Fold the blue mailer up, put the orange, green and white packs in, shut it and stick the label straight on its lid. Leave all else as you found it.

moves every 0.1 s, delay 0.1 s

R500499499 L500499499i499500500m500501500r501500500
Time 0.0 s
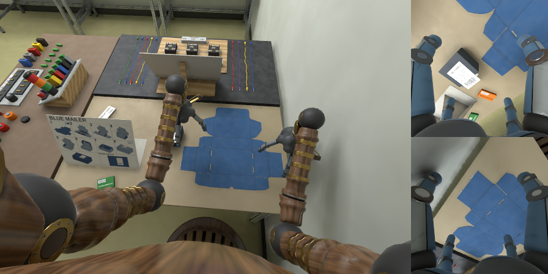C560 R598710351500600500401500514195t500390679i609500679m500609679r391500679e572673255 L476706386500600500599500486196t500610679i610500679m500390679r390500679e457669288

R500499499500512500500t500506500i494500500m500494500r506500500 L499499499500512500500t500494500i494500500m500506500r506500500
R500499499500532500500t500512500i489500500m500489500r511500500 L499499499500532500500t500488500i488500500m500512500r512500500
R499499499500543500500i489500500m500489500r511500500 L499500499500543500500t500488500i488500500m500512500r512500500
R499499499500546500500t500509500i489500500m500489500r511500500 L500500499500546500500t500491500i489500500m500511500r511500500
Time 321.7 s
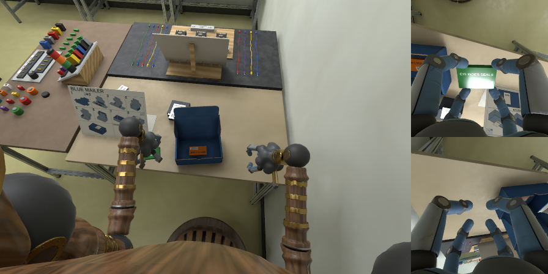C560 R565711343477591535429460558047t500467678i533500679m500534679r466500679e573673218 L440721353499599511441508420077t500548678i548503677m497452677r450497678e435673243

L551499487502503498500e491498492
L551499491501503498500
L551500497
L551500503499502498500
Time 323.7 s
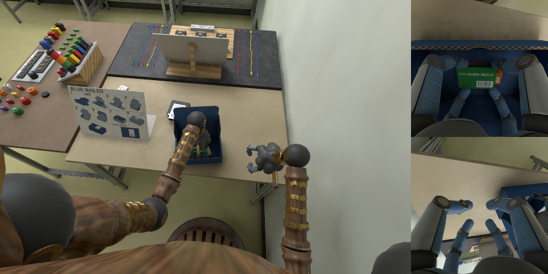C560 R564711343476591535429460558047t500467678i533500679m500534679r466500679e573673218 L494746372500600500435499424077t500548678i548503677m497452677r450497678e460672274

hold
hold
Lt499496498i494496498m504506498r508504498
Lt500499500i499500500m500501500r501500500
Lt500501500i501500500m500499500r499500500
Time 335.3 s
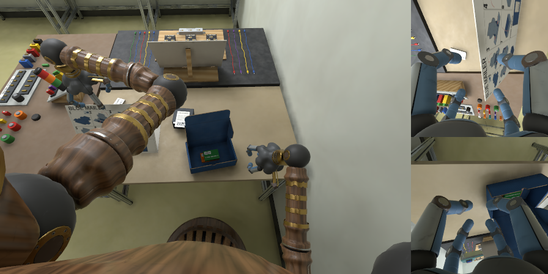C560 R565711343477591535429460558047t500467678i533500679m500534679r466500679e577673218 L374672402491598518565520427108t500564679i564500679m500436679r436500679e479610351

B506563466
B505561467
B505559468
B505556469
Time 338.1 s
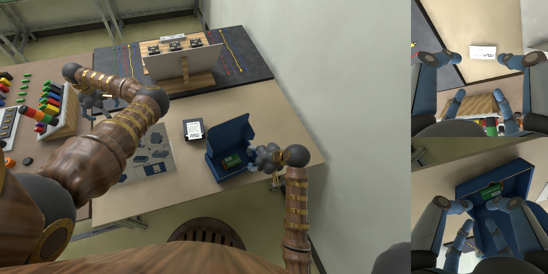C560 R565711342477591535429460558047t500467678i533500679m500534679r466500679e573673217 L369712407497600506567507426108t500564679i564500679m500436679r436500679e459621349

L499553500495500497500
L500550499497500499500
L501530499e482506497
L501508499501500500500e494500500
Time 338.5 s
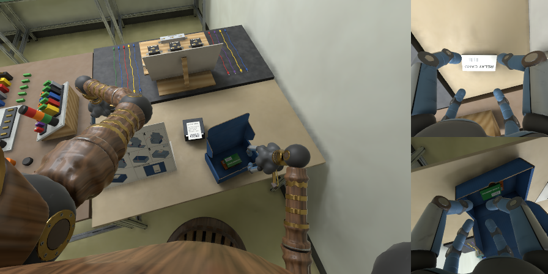C560 R565711342477591535429460558047t500467678i533500679m500534679r466500679e574673217 L369732407500600499567499426108t500564679i564500679m500436679r436500679e447626346

hold
hold
hold
hold
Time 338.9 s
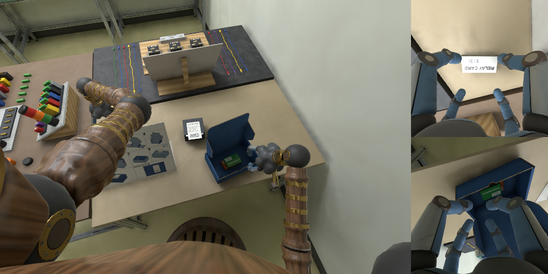C560 R565711343477591535429460558047t500467678i533500679m500534679r466500679e573673217 L369732407500600500567500426108t500564679i564500679m500436679r436500679e447626347

L499499498
L499498498
hold
hold
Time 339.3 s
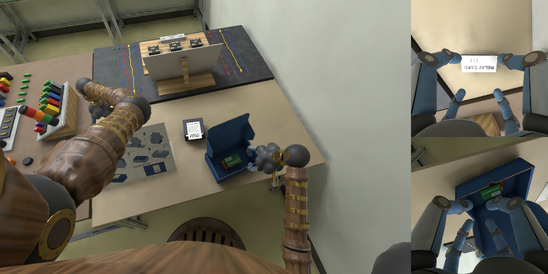C560 R565711343477591535429460558047t500467678i533500679m500534679r466500679e573673217 L369732407500600500567500426108t500564679i564500679m500436679r436500679e447626347

hold
L501516499
L502533500
L501534499
L501526499
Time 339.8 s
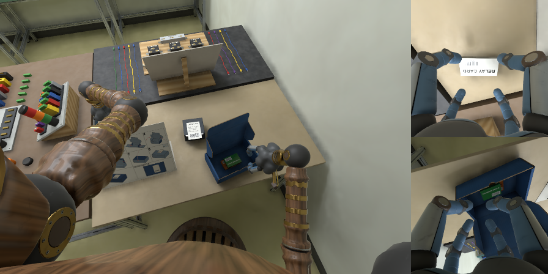C560 R565711343477591535429460558047t500467678i533500679m500534679r466500679e573673217 L369741407500600499567500426108t500564679i564500679m500436679r436500679e440629344

L501520499
L501516499
L501508498
L501501498
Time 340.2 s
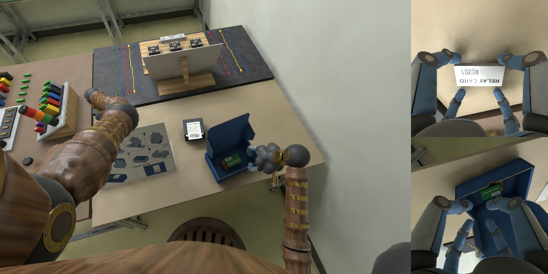C560 R565711343477591535429460558047t500467678i533500679m500534679r466500679e574673217 L369750407500600500567500426108t500564679i564500679m500436679r436500679e435631342

hold
Lt500497500i497500500m500503500r503500500
Lt500491500i492500500m500508500r509500500
Lt500488500i488500500m500512500r512500500
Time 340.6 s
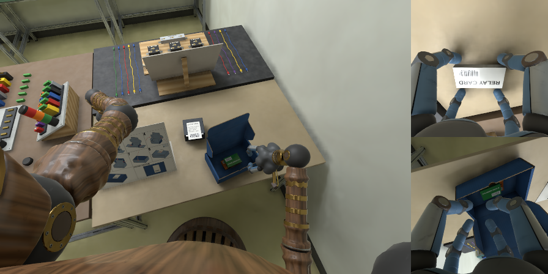C560 R565711343477591535429460558047t500467678i533500679m500534679r466500679e573673217 L369750407500600500567500426103t500561679i562500679m500438679r439500679e435631342

Lt500487500i488500500m500512500r513500500
Lt500489500i488500500m500512500r512500500
Lt500498500i495500500m500505500r506500500
Lt500497499i498499499r504501499
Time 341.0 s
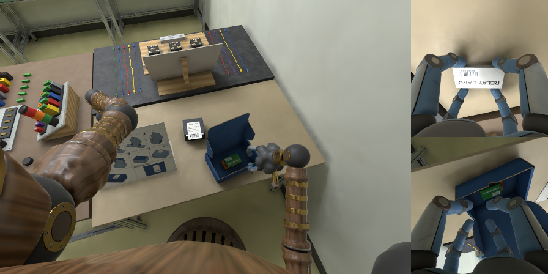C560 R565711343477591535429460558047t500467678i533500679m500534679r466500679e573673217 L369750407500600500567500426081t500550680i551501679m499449679r449499680e435631342

Lt500493497i492499497m501508497r511501496
Lt500487496i485499495m501515495r517502494
Lt500486495i482499494m501517494r520502493
Lt500488496i484497495m502515495r518505494
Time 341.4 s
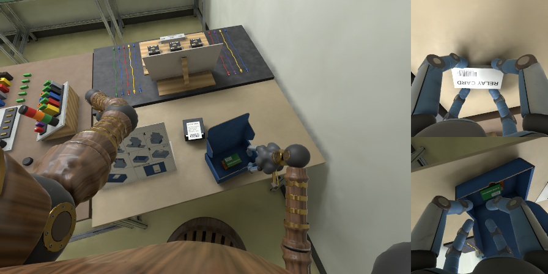C560 R565711343477591535429460558047t500467678i533500679m500534679r466500679e573673217 L369750407500600500567500426072t500546678i545504677m497454677r452495678e435631342

Li487494496m505513496r517507494
Li489492497r517510495
Li490491497m507511497
Lr517511495
Li490491497r516512495
hold
Li490490497m507511496r516514494
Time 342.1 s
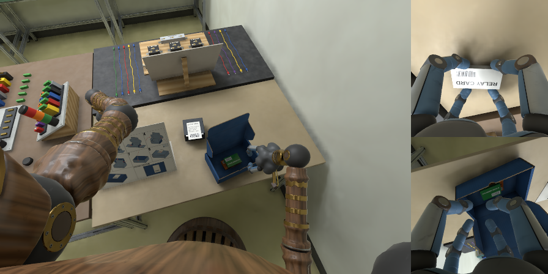C560 R565711343477591535429460558047t500467678i533500679m500534679r466500679e573673217 L369750407500600500567500426071t500546678i545504677m496455677r453496678e435631342

L502498499
Li489489496m509512496
L501498498
Li489488496m510511496
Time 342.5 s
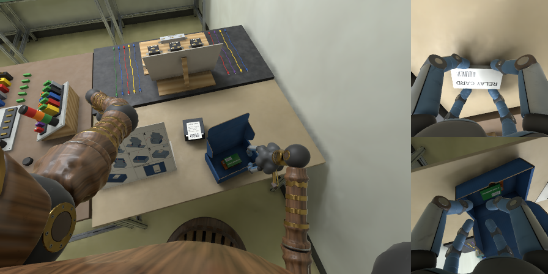C560 R565711343477591535429460558047t500467678i533500679m500534679r466500679e573673217 L369750407500600500567500426071t500546678i545504677m496455677r452496678e435631342

hold
L501486499i489487496m511511496e506494506
L501465499e521489511
L502450499e529486513
L502445498
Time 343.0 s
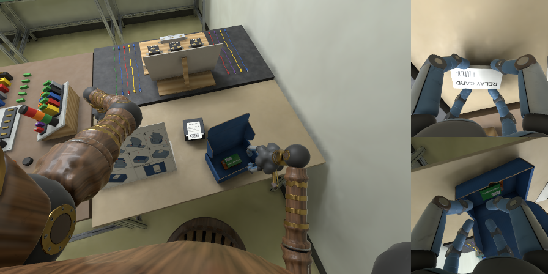C560 R565711342477591535429460558047t500467678i533500679m500534679r466500679e574673217 L369738407500600501567501426072t500546678i545503677m496455677r452496678e445627345

L502446497500500500500m512512496
L501447497501500501500
L502447494502500501500e526485508
L504447493503500502500e528484507
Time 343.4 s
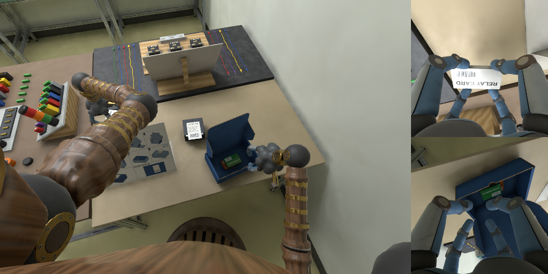C560 R565711342477591535429460558047t500467678i533500679m500534679r466500679e573673217 L369717406499600503567503426072t500546678i545503677m496455677r452496678e457622349

L505447492504500502500t499491497m513512496e527486505
L505447491504500502500e525486504
L504447491504500503500e523486503
L504447492505500503500e521485503
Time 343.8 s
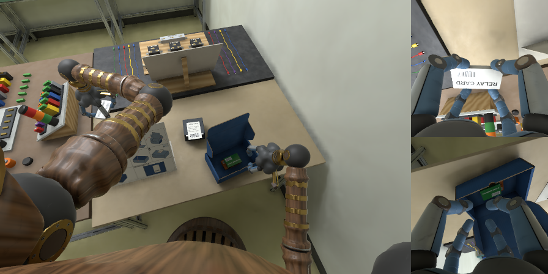C560 R565711343477591535429460558047t500467678i533500679m500534679r466500679e573673217 L371692403494599511567512426072t500546678i545503677m496455677r453496678e469616351

L504448491505500503500e519485503
L505448491504500502500e517484504
L504459493503500502500e511487504
L502480496
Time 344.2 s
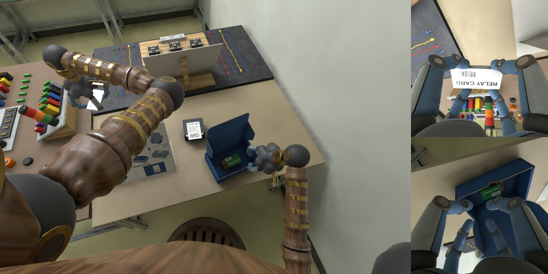C560 R564711343477591535429460558047t500467678i533500679m500534679r466500679e573673217 L373671401490598519566520427072t500546678i545503677m496455677r453496678e477609352

hold
hold
hold
hold
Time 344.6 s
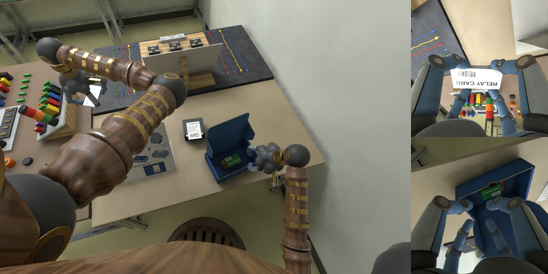C560 R565711343477591535429460558047t500467678i533500679m500534679r466500679e573673217 L373670400490598518566520427072t500546678i545503677m496455677r453496678e477609352

B499498501
B497492505
B495482511
B492473517
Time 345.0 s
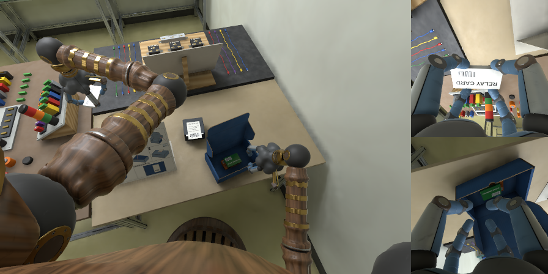C560 R565710342477591535429460558047t500467678i533500679m500534679r466500679e576673216 L373670400491598518566520427072t500546678i545503677m496455677r453496678e479609351

B490464522
B488456526
B486450531
B484445535
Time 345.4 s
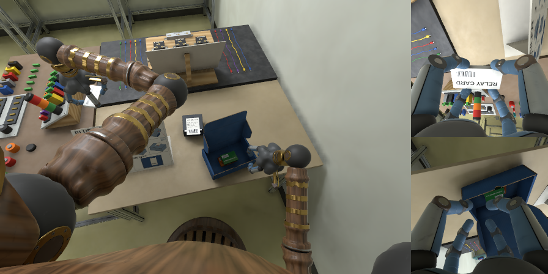C560 R565710342477591535429460558047t500467678i533500679m500534679r466500679e577673216 L374670400490598518566520427072t500546678i545503677m496455677r453496678e480609350

B484440537
B483437539
B483435540
B482434540
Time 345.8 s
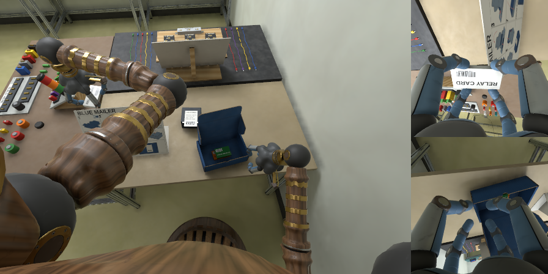C560 R565710343477591535429460558047t500467678i533500679m500534679r466500679e577673217 L373670400490598518566520427072t500546678i545503677m496455677r453496678e479609350

B483435540
B483438538
B484442536
B485447533
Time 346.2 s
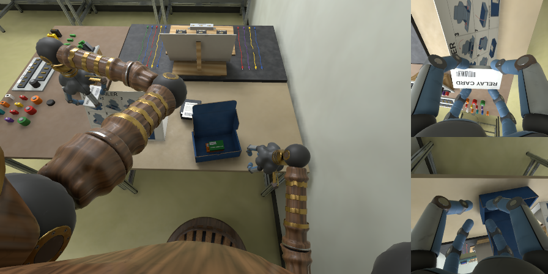C560 R564711343476591535429460558047t500467678i533500679m500534679r466500679e573673218 L373670401490598518566520427072t500546678i545503677m496455677r453496678e477609353

B487453529
B489460525
B491468520
B493476514
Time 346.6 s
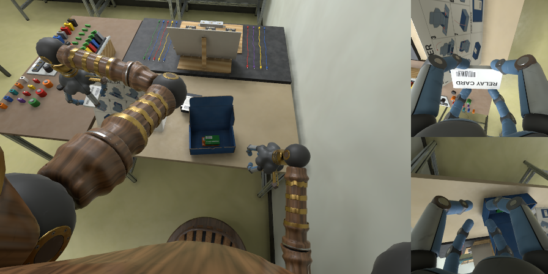C560 R564711343476591535429459558047t500467678i533500679m500534679r466500679e574673218 L373670401490598518566520427072t500546678i545503677m496455677r453496678e477609352

B496486509
hold
hold
hold
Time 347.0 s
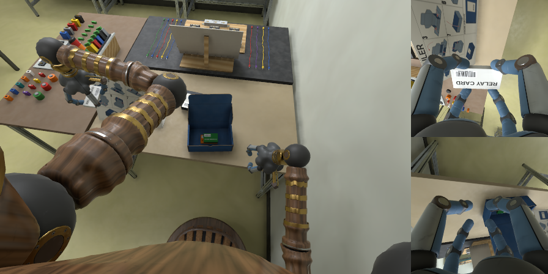C560 R564711343476591535429459558047t500467678i533500679m500534679r466500679e572673218 L372670401490598518566520427072t500546678i545503677m496455677r453496678e476609353

hold
hold
hold
hold
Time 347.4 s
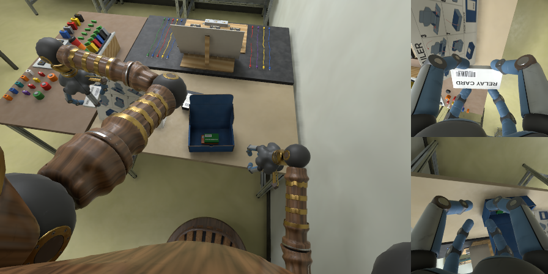C560 R565710342477591535429460558047t500467678i533500679m500534679r466500679e573673217 L373670400490598518566520427072t500546678i545503677m496455677r453496678e477609352

hold
hold
hold
hold
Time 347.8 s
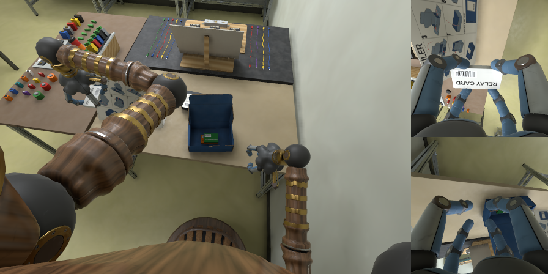C560 R565711343477591535429460558047t500467678i533500679m500534679r466500679e573673217 L373670400490598518566520427072t500546678i545503677m496455677r453496678e477609352

hold
L500498498
L499498498e497504499
L497498498e496507498
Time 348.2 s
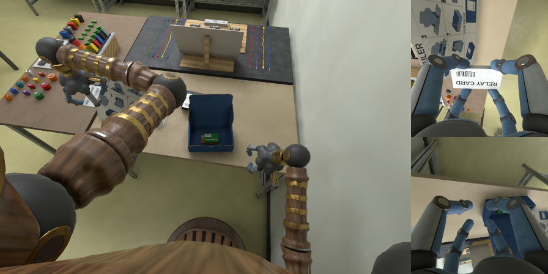C560 R565711343477591535429460558047t500467678i533500679m500534679r466500679e573673217 L373670400490598518566520427072t500546678i545503677m496455677r453496678e477610352

L496497497500501501500e495508498
L496496497e494509497
L496496497500501500500e492511496
L496496497500502500500e491512496
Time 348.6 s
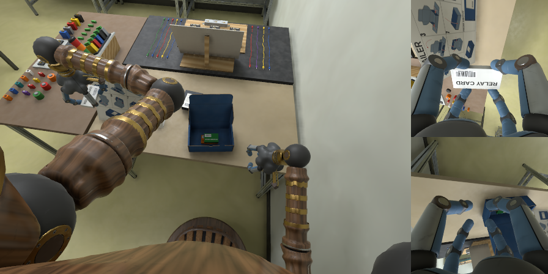C560 R565711343477591535429460558047t500467678i533500679m500534679r466500679e573673217 L371669399490598518565520426072t500546678i545503677m496455677r453496678e474614350

L496496497500502501500e491514495
L497495498500503501500e490515494
L498494499499504501500e489516493
L500493500499504501500e488518492
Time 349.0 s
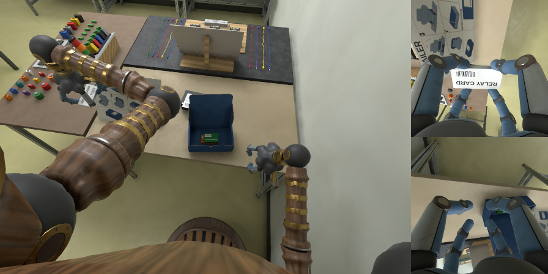C560 R565710343477591535429460558047t500467678i533500679m500534679r466500679e573673217 L369667399489598517561520423072t500546678i545503677m496455677r453496678e470620348

L503493500500505501500e489519490
L506493501500507501500e490520488
L510494502500509501500e490520487
L514495503500510501500e491521486
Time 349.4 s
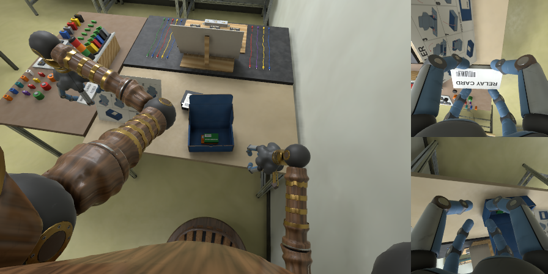C560 R565711343477591535429460558047t500467678i533500679m500534679r466500679e573673217 L372664400489598517551521416072t500546678i545503677m496455677r453496678e466630342

L519496503500511501500e493522484
L524498503500512501500e495523482
L528501502500513501500e497523480
L531503501500513501500e498523478
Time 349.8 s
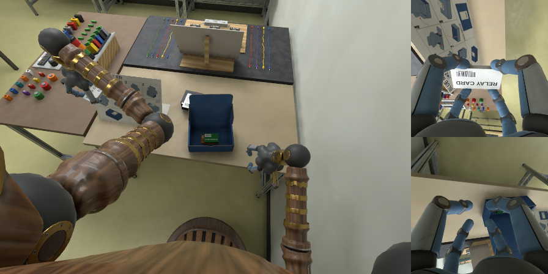C560 R565710343477591535429460558047t500467678i533500679m500534679r466500679e573673217 L383664402490598518534521408072t500546678i545503677m496455677r453496678e464640334

L534505499500513500500e499523476
L536508497500514500500e501522475
L537510495500514501500e509518476
L537511493500514501500e516513478
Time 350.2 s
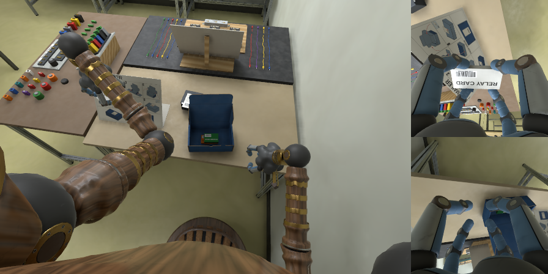C560 R565710343477591535429460558047t500467678i533500679m500534679r466500679e573673217 L397668402492598519517521404072t500546678i545503677m496455677r453496678e466650323

L538513490500514500500e517513476
L539515487500513500500
L536515486500512500500
L531514486500511500500e495520469
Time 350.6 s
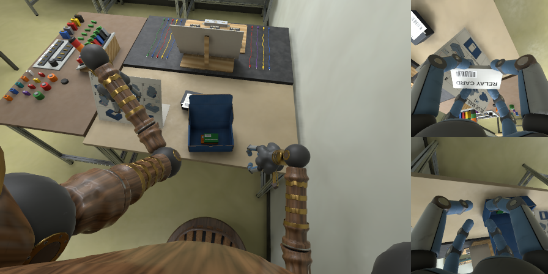C560 R564711343477591535429460558047t500467678i533500679m500534679r466500679e573673217 L413674398494598521497521402072t500546678i545503677m496455677r453496678e471657310

L526512487500509500500e487519470
L522511487500508500500e484517472
L521511487500508500500e482515473
L521511486500507500500e481514473
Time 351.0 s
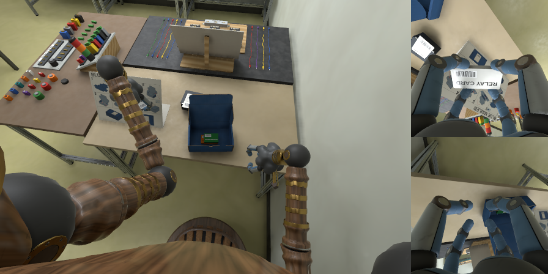C560 R565711343477591535429460558047t500467678i533500679m500534679r466500679e573673218 L426680392495597522482521404072t500546678i545503677m496455677r453496678e465665296

L521511485500507499500e481513473
L522512483500508499500e482512472
L523514481500508500500e484511471
L524514479500508500500
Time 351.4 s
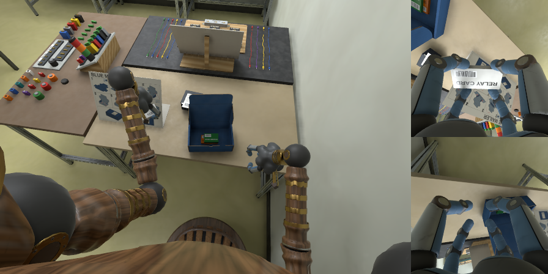C560 R565710343477591535429460558047t500467678i533500679m500534679r466500679e573673218 L436686385497597522471521407072t500546678i545503677m496455677r453496678e457671283

L524513478500508499500
L522512478501508499500
L520512478501508500500
L518512478500507500500
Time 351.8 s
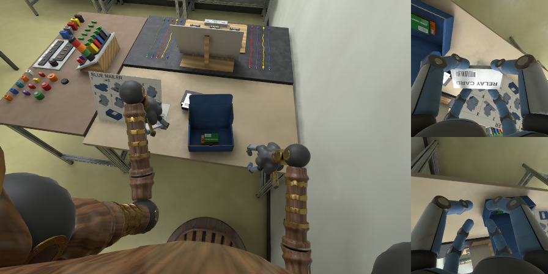C560 R565710343477591535429460558047t500467678i533500679m500534679r466500679e573673218 L446692376499597524460521411072t500546678i545503677m497455677r453496678e451674269

L518511479500506500500
L517511479500506500500
L515509479500506500500
L514508480500505500500
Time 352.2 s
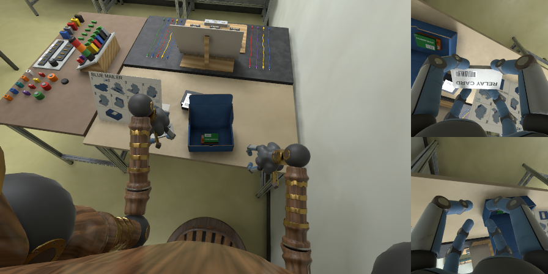C560 R565710343477591535429460558047t500467678i533500679m500534679r466500679e573673218 L452696368500597524453521414072t500546678i545503677m496455677r453496678e445675258

L513508481500505500500
L512507482500505499500
L510506483500504499500e494499484
L509506484500503500500
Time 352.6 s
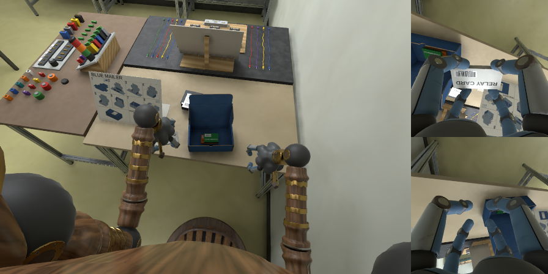C560 R565710343477591535429460558047t500467678i533500679m500534679r466500679e573673218 L458700361502597524447522418072t500546678i545503677m497455677r453496678e441674250

L507505486500503500500
L507504488500503500500
L506503489500502500500
L505502491500502500500
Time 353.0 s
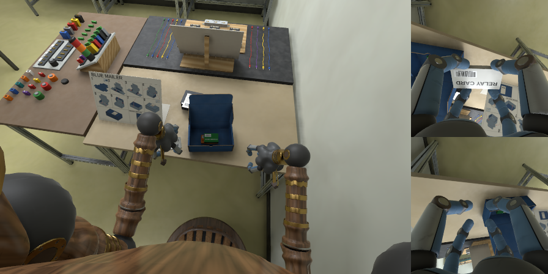C560 R565711343477591535429460558047t500467678i533500679m500534679r466500679e573673218 L461702356502597524444521420072t500546678i545503677m497455677r453496678e438674245

L503501493
L502501495
L501500497500501499500
hold
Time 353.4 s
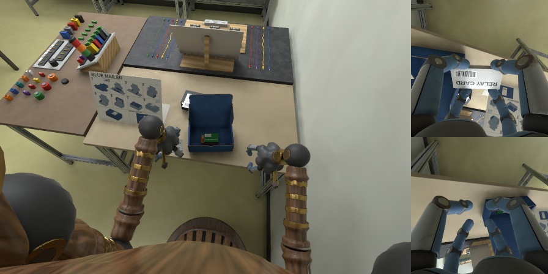C560 R565711343477591535429460558047t500467678i533500679m500534679r466500679e573673218 L462702354503597524443522421072t500546678i545503677m497455677r453496678e436673243

L500499499500500500500
hold
hold
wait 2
L499500500
